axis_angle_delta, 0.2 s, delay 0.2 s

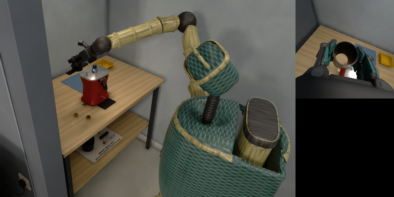R 820 -262 316, 77 -9 -63, -11 -99 0, 57. Base. Camera 58 810 991, 24 -79 -57, -93 -35 10

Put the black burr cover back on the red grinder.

position: -3.2 -10.4 -0.9; rotation: -0.02 0.05 -1.00 5.4; gripper: 4.6
base: 0.0 0.0 0.0
